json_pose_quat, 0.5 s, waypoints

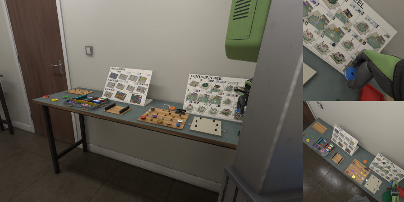R 450 -334 94, 1 -3 -100, 87 -48 3, 40, tips 15 18 124, 24 73 126, 6 73 125, -10 42 56. Base. Camera -365 394 455, 93 -18 -32, -18 -98 3
{"arm": {"position": [0.450, -0.334, 0.094], "rotation": [0.018, 0.862, 0.507, -0.003], "gripper": 0.040, "thumb": [0.015, 0.018, 0.124], "index": [0.024, 0.073, 0.126], "middle": [0.006, 0.073, 0.125], "ring": [-0.010, 0.042, 0.056]}, "base": [0.000, 0.000, 0.000]}

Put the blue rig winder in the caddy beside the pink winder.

{"arm": {"position": [0.451, -0.333, 0.095], "rotation": [0.020, 0.862, 0.507, -0.004], "gripper": 0.026, "thumb": [0.016, 0.036, 0.121], "index": [0.023, 0.064, 0.124], "middle": [0.006, 0.065, 0.123]}, "base": [0.000, 0.000, 0.265]}
